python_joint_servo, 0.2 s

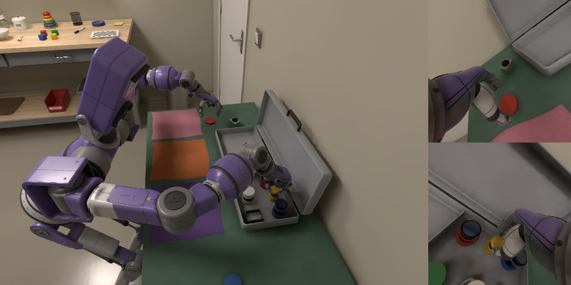R joints 128 13 -87 65 -113 64 -138, 702 14 866, 0 0 -100, 97 26 0, 25, tips 15 26 124, 24 66 125, 5 66 125, -10 43 55. L joints 126 109 -87 115 77 -58 25, 412 505 851, -1 -1 -100, -97 -25 1, 68, tips 15 -5 125, 23 -88 125, 7 -88 125, -10 -40 66. Torso joints 263. Base. Camera 535 -638 1613, -7 77 -64, 100 9 0
right.servo_j([2.238, 0.234, -1.526, 1.142, -1.978, 1.122, -2.411])
right.gripper.move(0.025)
right.move_thumb(0.015, 0.026, 0.124)
right.move_index(0.024, 0.066, 0.125)
right.move_middle(0.005, 0.066, 0.125)
right.move_ring(-0.010, 0.043, 0.055)
left.servo_j([2.198, 1.907, -1.514, 2.015, 1.348, -1.021, 0.432])
left.gripper.move(0.068)
left.move_thumb(0.015, -0.005, 0.125)
left.move_index(0.023, -0.088, 0.125)
left.move_middle(0.007, -0.088, 0.125)
left.move_ring(-0.010, -0.040, 0.066)
torso.move(0.263)
base.move(0.000, 0.000, 0.000)

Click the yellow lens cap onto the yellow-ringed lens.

right.servo_j([2.237, 0.234, -1.527, 1.142, -1.979, 1.121, -2.411])
right.gripper.move(0.010)
right.move_thumb(0.018, 0.062, 0.109)
right.move_index(0.021, 0.047, 0.118)
right.move_middle(0.006, 0.048, 0.117)
right.move_ring(-0.010, 0.043, 0.056)
left.move_thumb(0.015, -0.005, 0.124)
left.move_index(0.023, -0.087, 0.125)
left.move_middle(0.007, -0.089, 0.125)
left.move_ring(-0.010, -0.041, 0.066)
